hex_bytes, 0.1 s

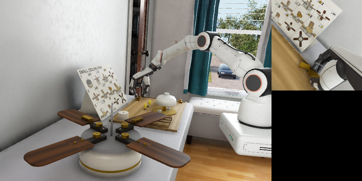R 46 398 1593, 0 100 -1, -100 0 4, 28, tips 21 42 176, 33 91 178, 9 91 177, -14 57 94, -30 55 85. Base. Camera 432, 1 23 97, 100 -5 0

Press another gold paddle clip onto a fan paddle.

7FD7C6800800800800CAD800800800800800800800800800800800800800800800800800800
